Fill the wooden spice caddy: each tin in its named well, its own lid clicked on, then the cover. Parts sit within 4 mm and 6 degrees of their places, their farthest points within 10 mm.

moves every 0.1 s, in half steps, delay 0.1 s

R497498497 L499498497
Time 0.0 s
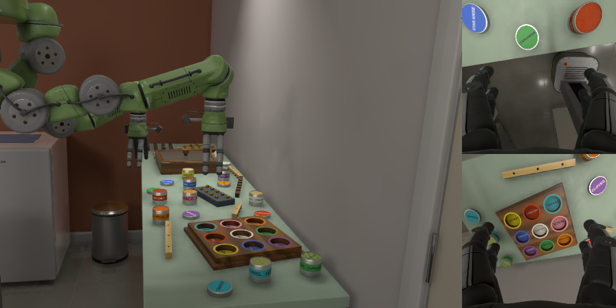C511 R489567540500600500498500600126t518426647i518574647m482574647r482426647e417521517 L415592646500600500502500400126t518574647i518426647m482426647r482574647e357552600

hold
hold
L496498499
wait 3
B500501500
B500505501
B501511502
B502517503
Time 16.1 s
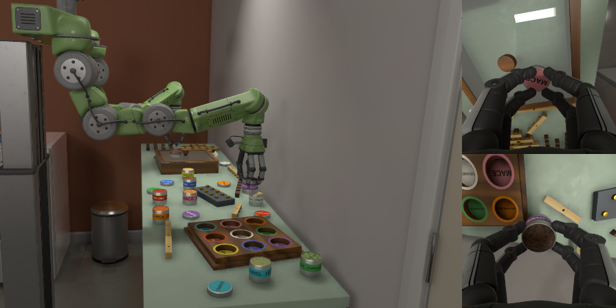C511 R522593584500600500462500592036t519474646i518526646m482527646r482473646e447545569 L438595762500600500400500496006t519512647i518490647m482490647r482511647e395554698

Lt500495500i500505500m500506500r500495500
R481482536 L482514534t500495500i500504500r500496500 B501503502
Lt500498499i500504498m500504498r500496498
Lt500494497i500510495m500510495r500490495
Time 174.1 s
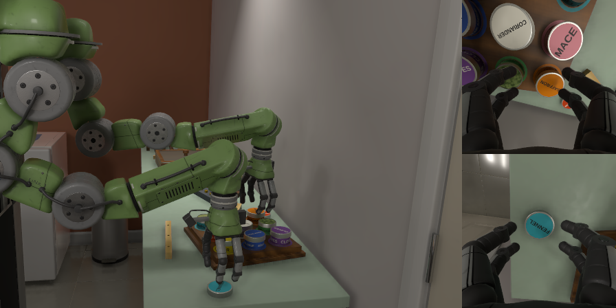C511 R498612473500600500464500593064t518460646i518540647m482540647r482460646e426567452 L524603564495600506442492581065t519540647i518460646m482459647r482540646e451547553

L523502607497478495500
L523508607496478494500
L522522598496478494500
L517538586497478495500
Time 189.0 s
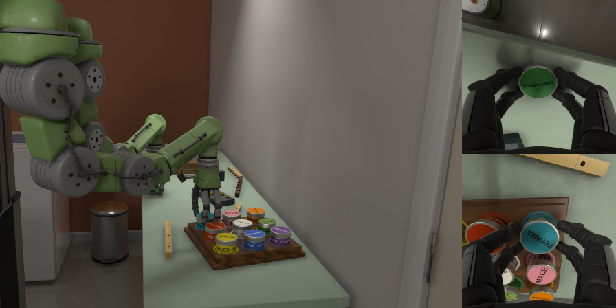C511 R485610552500600500463500593055t519465647i518536647m482536647r482465647e442563490 L429623654500600500461500592043t519528647i518469646m482469646r482528646e406577582

hold
hold
R499496497 L498496499
R499486497 L498488499
R499470497 L499476497
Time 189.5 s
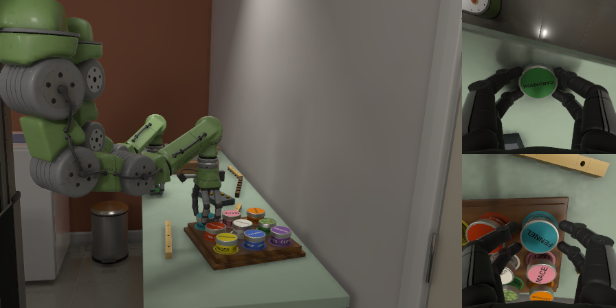C511 R485609552500600500463500593059t519463647i518537647m482537647r482463647e442563490 L429622654500600500461500592043t519528647i518469646m482469646r482528646e406576583

R506464481492500497500 L499456497
R517470451477500492500 L499434497
R519486443476500490500 L515430482
R512504466485500493500 L543446449
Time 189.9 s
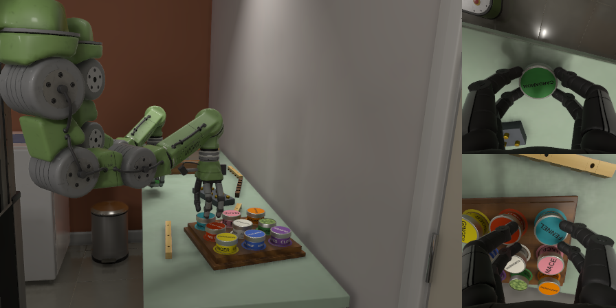C511 R488604545504599489463512592059t519463647i518537647m482537647r482463647e442558490 L430611653500600500461500592043t519528647i518469646m482469646r482529646e407571583

R503522486 L565468425
R499532496 L577482416498502499500
R499536497 L579490415
R499544496 L579494417
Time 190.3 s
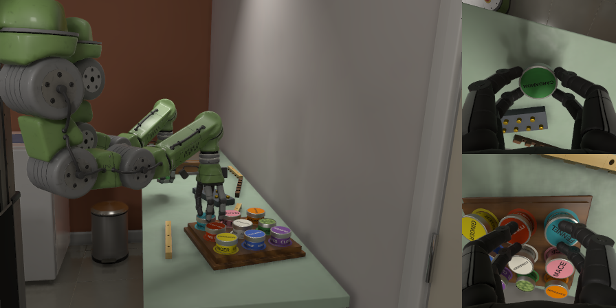C511 R489606544506599489463513592056t519463647i518534645m482534645r482463647e442560490 L445606637500600500461500592043t519528647i518469646m482469646r482528646e410568573

R501546492 L581496418
Ri500506503m500506502 L583498416
R502532488i500508504m500508503 L585498417
R502518488i500509504m500509504 L585496417
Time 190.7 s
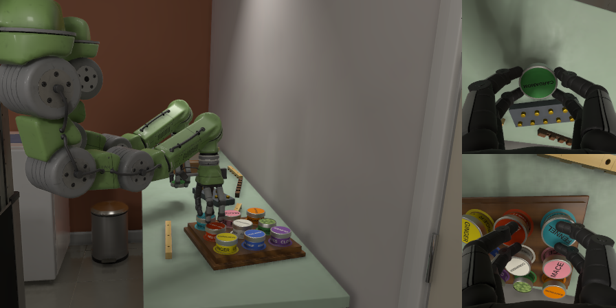C511 R488607545505599491463511592054t519463647i518532644m482532644r482463647e442561490 L461606620500600500461500592043t519528647i518469646m482469646r482528646e413567566

R502502488i500510504m500510504 L585496419
R501486492i500509504m500510503 L581496416
R510476478i500508502 L579492415501502498500
R529466453500500500500i500503501m500504501 L577490416
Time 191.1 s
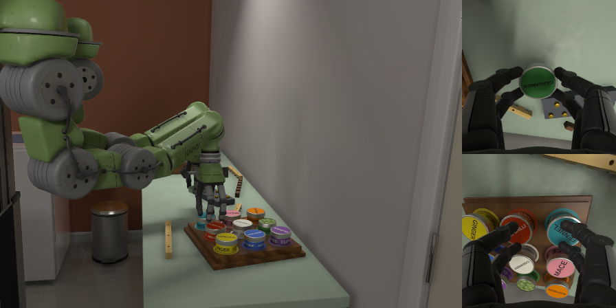C511 R490604543505599487463513592063t519463647i518542648m482542648r482463647e442558489 L479605603500600500462500592043t519528647i518469646m482469646r482528646e418564561

R546470427504500501500i500497499m500497499 L575490416
R554480417506500502500i500495498m500495498 L576490414
R557490414504500501500 L576492414
R558492416504500501500m500497499 L578494414
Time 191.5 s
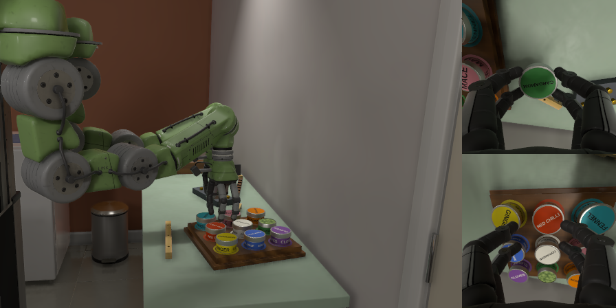C511 R501600527504600491463510592059t519463647i518538647m482538647r482463647e445557480 L495603586500600501462499593043t519528647i518469646m482469646r482528646e426561558

R557492418506500502500i500499500m500499500e513502479 L577496416e550470483
R557492420506500502500 L577498416e555472481
R555492417506500502500 L576496418
R554492417506500502500 L577498416
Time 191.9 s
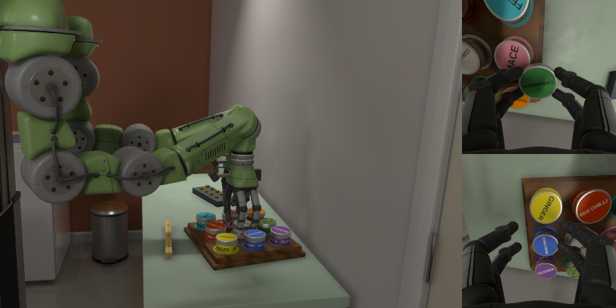C511 R513598511502600495462505593059t519463647i518537647m482537647r482463647e450557473 L511603569500600500462499593043t519528647i518469646m482469646r482528646e437556554

R555492417504500501500 L577496416499502497500
R555492417504500501500 L577498416
R550492426504502501500 L567500426
R538494445504500501500 L550502445
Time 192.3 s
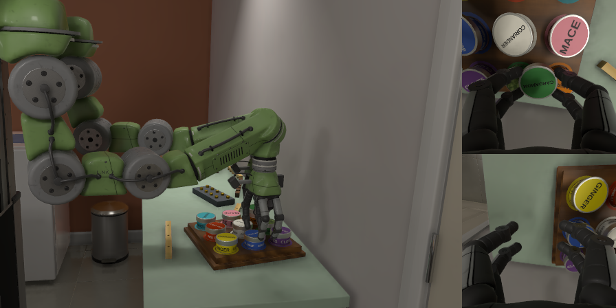C511 R524597494500600499463501593058t519463647i518537647m482537647r482463647e456556466 L527603552500600500463500593043t519528647i518469646m482469646r482528646e450550548

R522496467502500501500 L528502467
R505498485 L510500489
hold
hold
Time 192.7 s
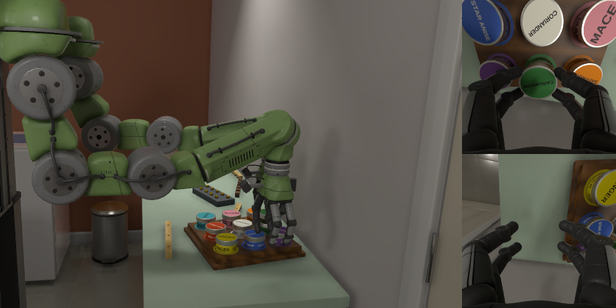C511 R528597490500600500463500593058t519463647i518537647m482537647r482463647e458555464 L531604548500600500463500593043t519528647i518469646m482469646r482528646e454549546

hold
hold
hold
R499498502 L497500501
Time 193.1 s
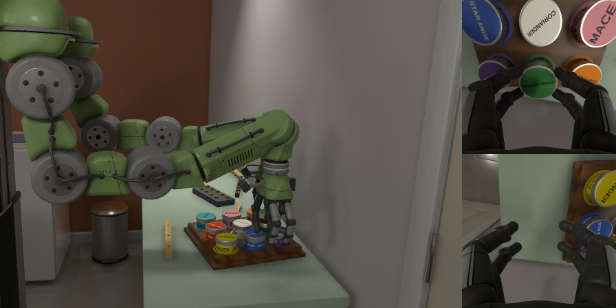C511 R528597490500600500463500593058t519463647i518537647m482537647r482463647e458555464 L531604548501600500463500593043t519528647i518469646m482469646r482528646e454549546

hold
Lt499490497i501514497m501514497r501488497
Li501514497m501514497r501488497
L497498501i501514497m501514497r501488497
L497500501i501514497m501514497r501488498
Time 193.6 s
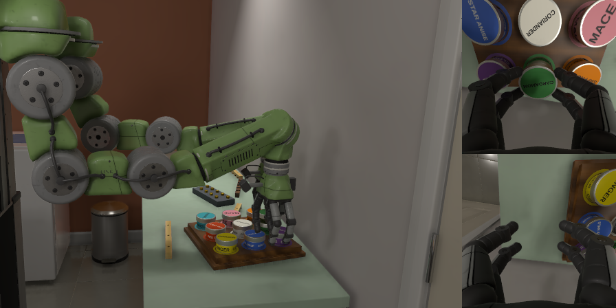C511 R528596490500600500463500593058t519463647i518537647m482537647r482463647e458555465 L531604549501600500463500593043t518528647i518469646m482469646r482528646e453549546

L497510501i501514497m501514497r501488498
L497522503i501513497m501514497r501488497
L497524503
L497520501
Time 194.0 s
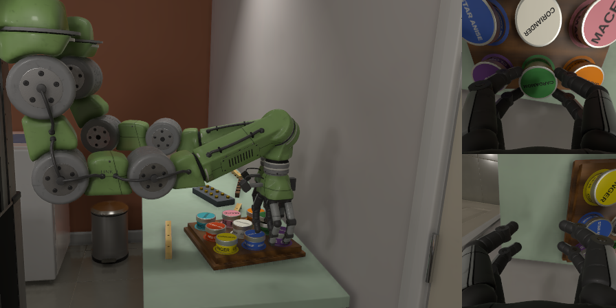C511 R528597490500600500463500593058t519463647i518537647m482537647r482463647e458555465 L531608549500600500463500593043t518529647i518469646m482469646r482528646e453551547

L496514499i501513497m501514497r501488497
L496512499
hold
L498502499
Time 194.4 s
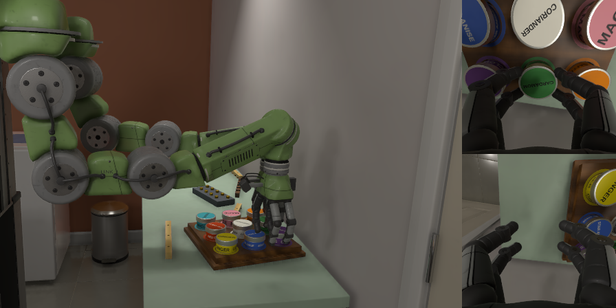C511 R528596490500600500463500593058t519463647i518537647m482537647r482463647e458555465 L531610549501600500463500593043t518528646i518469646m482469646r482528646e453552547

hold
hold
R509496511500508500500t500503500i500497500m500497500r500503500 L498500499t500493498i501510498m501511498r501491498
R521492520500516500500t500505500i500495500m500495500r500505500 Lt500497500i500503500m500504500r500497500
R520490522500518500500t500505500i500495500m500495500r500505500 L498498499t500501500i500499500m500499500r500501500
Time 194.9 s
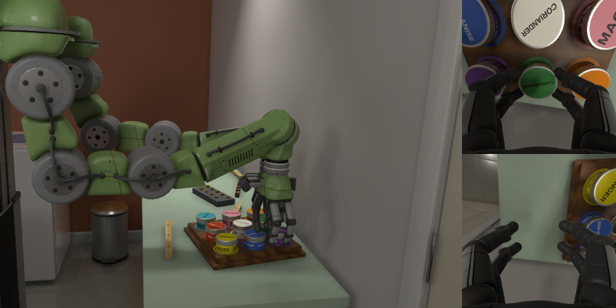C511 R529596492500600500466500594056t519464647i518536647m482536647r482464647e460554466 L531610549501600500463500593044t519529646i518469646m482469646r482529646e453552547

R514492515501512498500t500501500i500499500m500499500r500501500 L498494499t500501500i500499500m500499500r500501500
R506494508501506498500t500505499i500493499m500493499r500507499 L496480499t500502500i500498500m500498500r500501500
Rt500502500i500498500m500498500r500502500 L494464504504500501500t500502500i500498500m500498500r500502500
Rt500503499i500495499m500496499r500505499 L484462535515500505500t500506500i500494500m500495500r500506500
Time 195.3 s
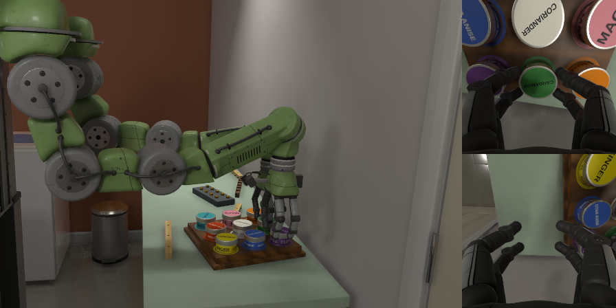C511 R532595495500600500473500596045t519469646i518530646m482531646r482470646e462553467 L531608549501600500463500593048t519531647i518467647m482466647r482531647e453551547

Rt500499500i500501500m500501500r500499500 L475474561526500511500t500510500i500490500m500491500r500511500
L479496550520500509500i500493500m500494500r500509500
R498500499t500499501 L490512522509500503500i500497500
L496528505
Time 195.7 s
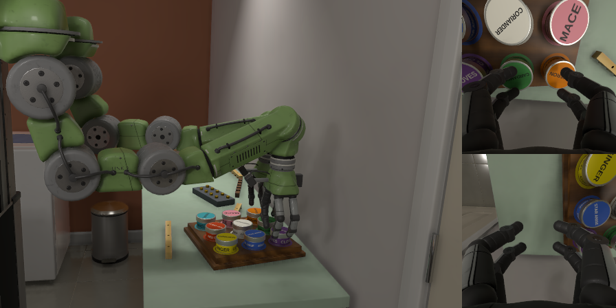C511 R532595495500600500473500596045t519469646i518530646m482530646r482470646e462553467 L527604558495599513463487592066t519541647i518459647m482459647r482540647e453550547

L498534499
L494542498
L494546500i500497501m500497501
L494546504i500495502m500495501e503526497
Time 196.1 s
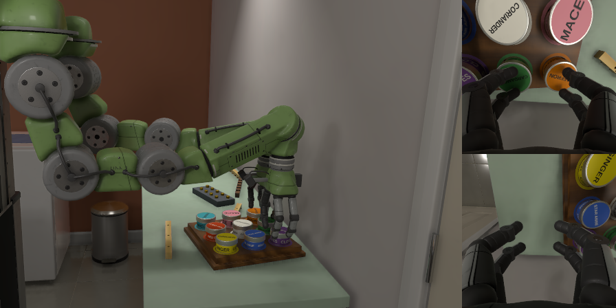C511 R531595494500600500473500596045t519469647i518530646m482531646r482470646e462553467 L528607558498599512463488592062t519541647i518463645m482463645r482541647e453551548

L494540506i500493503m500493502
Re496484499 L492526506i500492504m500491503e499520496
L492508506i500491504m500490503
L492494504i500491504m500490503
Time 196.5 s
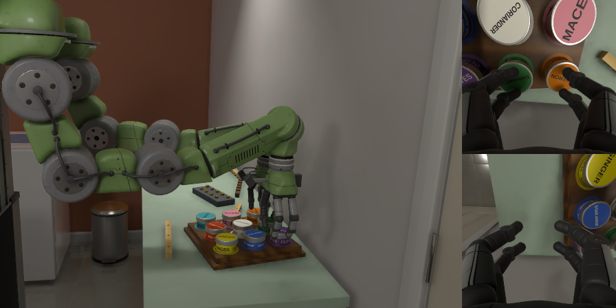C511 R532595494500600500473500596045t519469647i518530646m482531646r482470646e462551467 L528606558497599511464489592064t519541647i518462645m482462646r482541647e453552548

L490478503i500492502
L470460521496500499500
L449444544485500495500i500501499m500501499
L445450549481500494500i500504499m500504499
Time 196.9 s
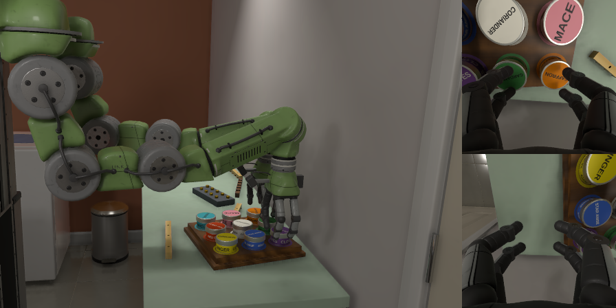C511 R533595494500600500473500596045t519469647i518530646m482531646r482470646e462552467 L525601562497600509463491593072t519541647i518453648m482453648r482541647e448551551

L460464537485500495500i500505499m500505499
L479484518m500503499
hold
L501500498
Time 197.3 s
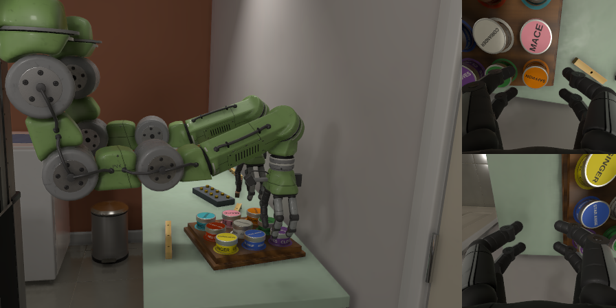C511 R532595495500600500473500596045t519469647i518530646m482531646r482470646e462552467 L518595568500600500463500593067t519541647i518458647m482458647r482541647e444550554

hold
hold
hold
R494496500 L494496500
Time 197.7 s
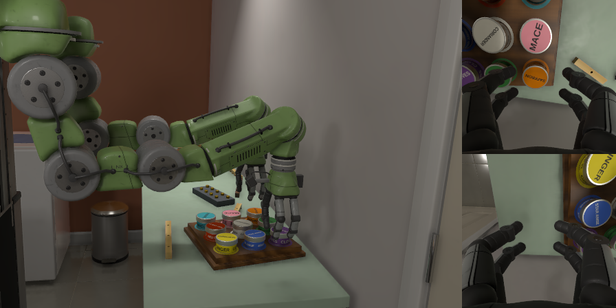C511 R532595494500600500473500596045t519469647i518530646m482531646r482470646e462552467 L518595568500600500463500593067t519541647i518459647m482459647r482541647e444550554

hold
R496498499 L496498499
hold
hold
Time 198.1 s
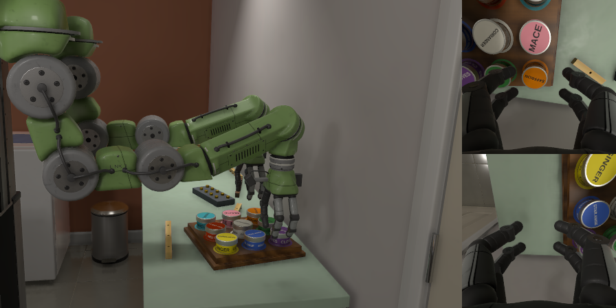C511 R532595495500600500473500596045t519469647i518530646m482531646r482470646e462552467 L518595568500600500463500593067t519541647i518459647m482459647r482541647e444550554

hold
B500503500
B499507500
B499511500
B498515500
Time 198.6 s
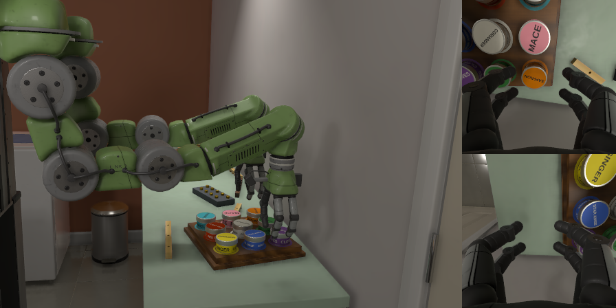C511 R531595496500600500473500596045t519469647i518530646m482531646r482470646e461552469 L517595569500600501463499593067t519541647i518459647m482459647r482541647e443550556

B498519500
B498522500
B498526500
B497529500
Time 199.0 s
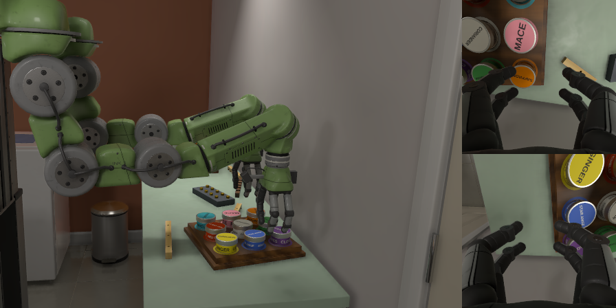C511 R529595504500600500473500596045t519469647i518530646m482531646r482470646e458552478 L515595577500600500463499593067t519541647i518459647m482459647r482541647e441550565

B496533499
B496536500
R496498501 B496540500
B496543500
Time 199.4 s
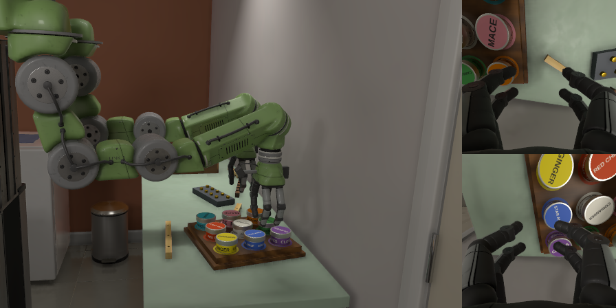C511 R525595517500600500473500596045t519469647i518530646m482531646r482470646e454552492 L511595590500600501463499593067t519541647i518459647m482459647r482541647e436550579

B496546499
B495550500
B495552500
B495555500
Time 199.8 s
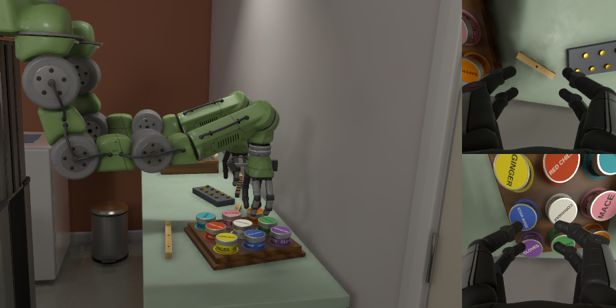C511 R520595536500600500473500596045t519469647i518530646m482531646r482470646e449552512 L506595609500600500463499593067t519541647i518459647m482459647r482541647e431550598

B495557499
B494559500
B494562500
B494564500
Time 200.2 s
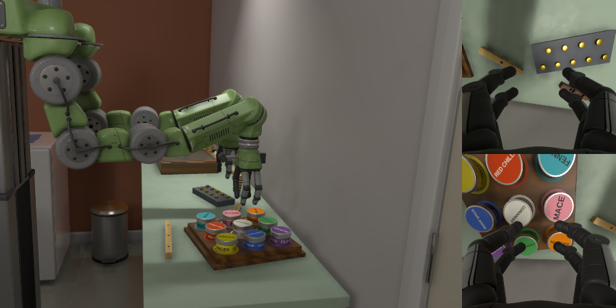C511 R513595559500600500474500596045t519469647i518530646m482531646r482470646e442552535 L499595632500600500464499593067t519541647i518459647m482459647r482541647e424550622

B493566499
B493567499
B493568500
B493569500
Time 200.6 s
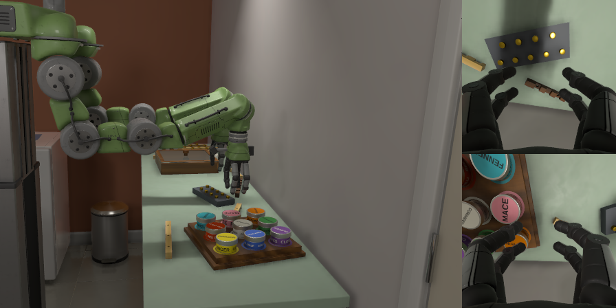C511 R505595585500600500474500596045t519469647i518530646m482531646r482470646e434552562 L492595659500600500464500593067t519541647i518459647m482459647r482541647e417550648

B493571500
B493573499
B493573500
B493572500
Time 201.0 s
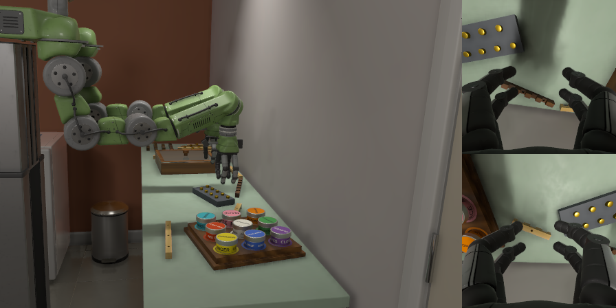C511 R497595614500600500474500597045t519469647i518530646m482531646r482470646e426552590 L484595687500600500464499593067t519541647i518459647m482459647r482541647e409550677

B493573500
B493573499
B493573499
B493573500
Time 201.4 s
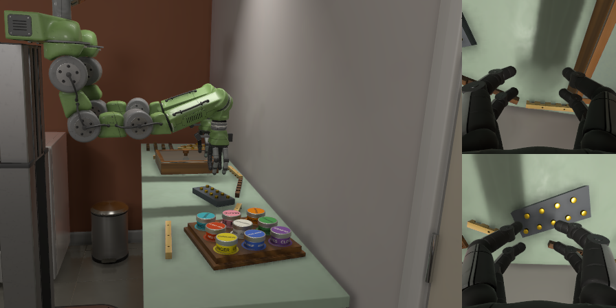C511 R489595643500600500474500597045t519469647i518530646m482531646r482470646e418552620 L476595716500600500464500593067t519541647i518459647m482459647r482541647e401550706

B493572500
B493571500
B493570499
B493568499
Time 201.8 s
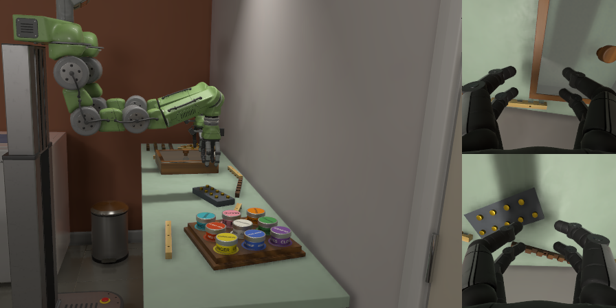C511 R481595672500600500474500597045t519469647i518530646m482531646r482470646e410552648 L468595745500600500464500593067t519541647i518459647m482459647r482541647e393550735

B493567500
B493565500
B494564500
B494563499
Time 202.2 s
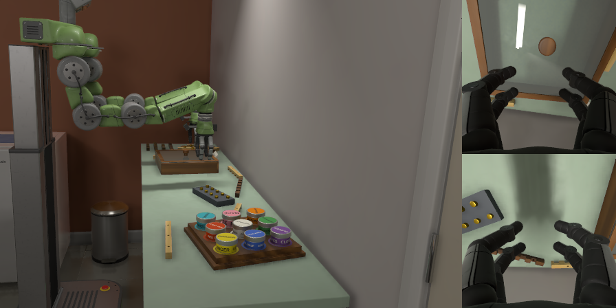C511 R474595698500600500474500597045t519469647i518530646m482531646r482470646e402552675 L460595772500600500464500593067t519541647i518459647m482459647r482541647e385550761

B494560500
B494558500
B495554500
B495552499
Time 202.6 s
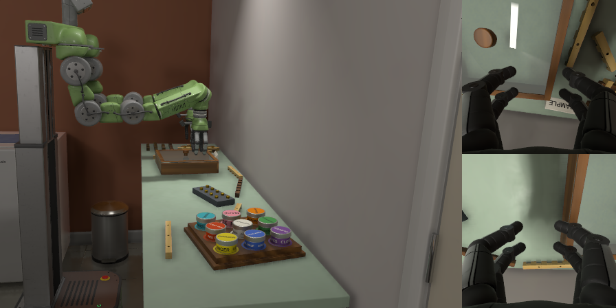C511 R467595722500600500474500597045t519469647i518530646m482531646r482470646e396552698 L454595796500600500464500593067t519541647i518459647m482459647r482541647e379550785

B495549499
B495547500
B496543500
B496540500
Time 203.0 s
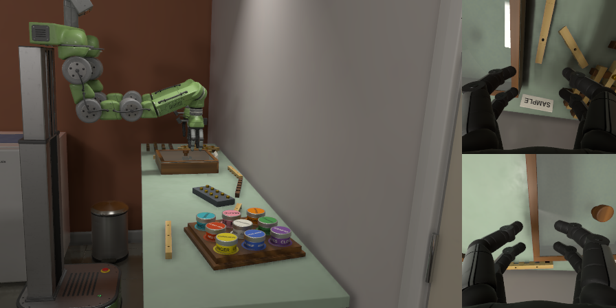C511 R461595742500600500474500597045t519469647i518530646m482531646r482470646e391552717 L448595815500600500464500593067t519541647i518459647m482459647r482541647e374550804

B496537500
B497534500
B497530500
B498526500
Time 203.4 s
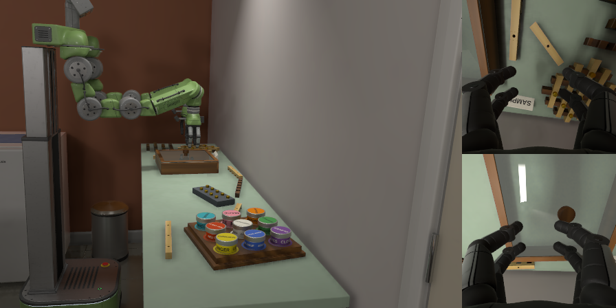C511 R457595756500600500474500597045t519469647i518530646m482531646r482470646e387552731 L444595830500600500464500593067t519541647i518459647m482459647r482541647e370550818

B498522500
B498519500
B498515500
B499511500
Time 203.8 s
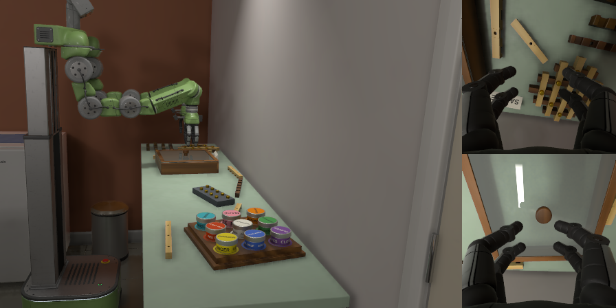C511 R455595765500600500474500597045t519469647i518530646m482531646r482470646e385552738 L442595838500600500464500593067t519541647i518459647m482459647r482541647e368550825

B499507499
hold
hold
hold
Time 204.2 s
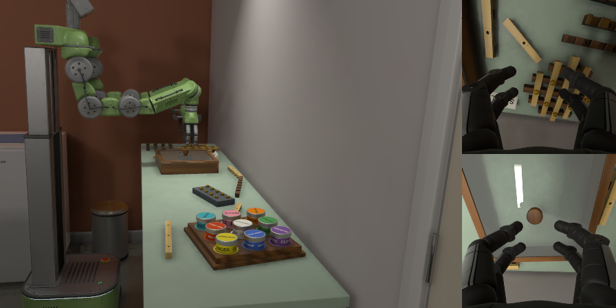C511 R454595767500600500474500597045t519469647i518530646m482531646r482470646e384552740 L441595840500600500464500593067t519541647i518459647m482459647r482541647e367550827

hold
hold
hold
R496532494t500502499i500499500m500499500r500501500
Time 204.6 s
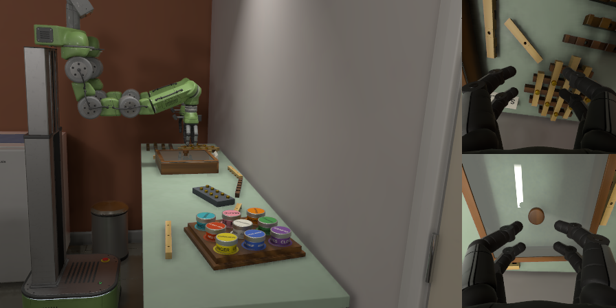C511 R454595766500600500474500597045t519469647i518530646m482531646r482470646e384552740 L441595840500600500464499593067t519541647i518459647m482459647r482541647e367550827

R494564487t500505499i500495500m500496500r500505500
R493570489t500505500
R497548495i500496500m500496500r500504500
R497526497t500504500i500496500m500496500r500504500
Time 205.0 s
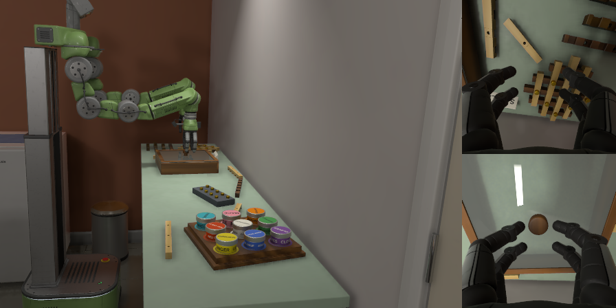C511 R454606765500600500474500597036t519474646i518526646m482527646r482474646e382559739 L441595840500600500464500593067t519541647i518459647m482459647r482541647e367550827

Rt500505500i500496500m500496500r500504500
Ri500496500m500496500r500504500
Rt500504500i500496500m500496500r500504500
Rt500504500i500496500m500496500r500504500
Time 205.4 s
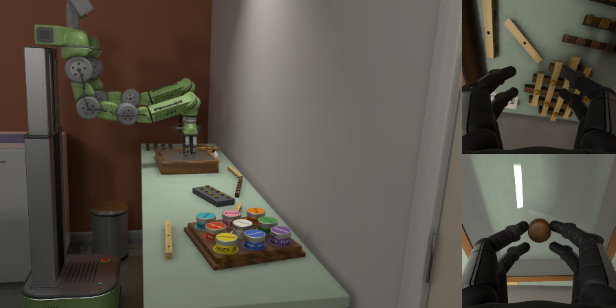C511 R454608765500600500474500597027t519479646i518522646m482523646r482478646e382560739 L441595840500600500464500593067t519541647i518459647m482459647r482541647e367550827

Rt500504500i500495500m500496500r500504500
Rt500499500i500501500m500496500r500504500
Rm500496501r500504501
Rm500496501r500504501
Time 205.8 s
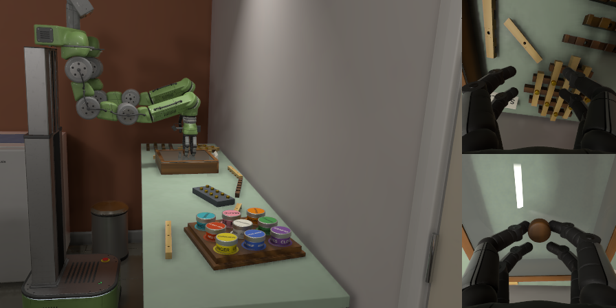C511 R454608765500600500474500597026t519480647i518522647m482518646r482483646e382560739 L441595840500600500464500593067t519541647i518459647m482459647r482541647e367550827

Rm500496500r500505500
Rm500494500r500506500
Rm500494500r500506500
Rm500495500r500506500
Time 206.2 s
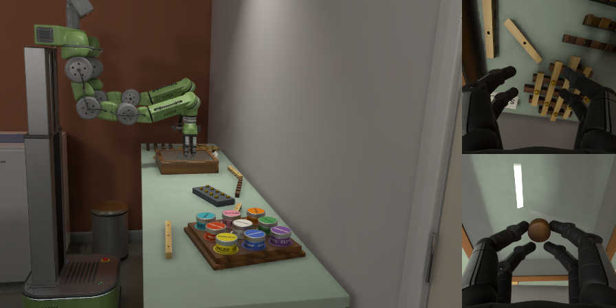C511 R454608765500600500474500597027t519479647i518522647m482513647r482489647e382560739 L441595840500600500464500593067t519541647i518459647m482459647r482541647e367550827

Rm500494500r500506500
Rm500494500
Rt500505499i500492498m500493497r500508497
Rt500516494i500477491m500479488r500522487
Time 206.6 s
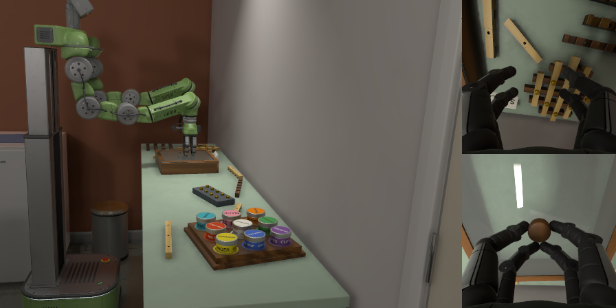C511 R454608765500600500474500597027t519479647i518522647m482507647r482494648e382560739 L441595840500600500464500593067t519541647i518459647m482459647r482541647e367550827

Rt500526488i500464482m500467477r500534476
Rt500527486i500462479m500464474r500537473
hold
hold
